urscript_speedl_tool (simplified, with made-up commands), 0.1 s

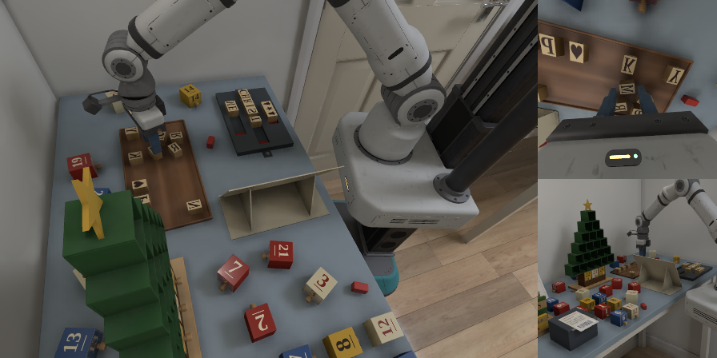R -220 548 503, 0 100 0, -63 0 78, 38. Base. Camera 601, 9 79 60, 99 -11 0

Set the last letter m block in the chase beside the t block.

speedl(in_tool([0.003, -0.003, 0.054, 0.00, 0.00, 0.00]), a=5)
rq_move(167)
set_base([0.000, 0.000, 0.00])
